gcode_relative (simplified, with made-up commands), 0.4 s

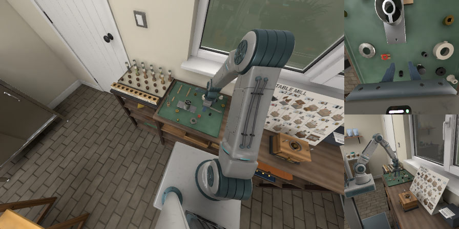R 499 113 60, 0 0 -100, 100 -5 0, 36. Base. Camera -14 173 755, 47 18 -87, 35 -94 0

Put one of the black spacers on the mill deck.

G91 G1 X-6.0 Y-18.5 Z0.4 A-0.1 B0.4 C-0.5 S36.5
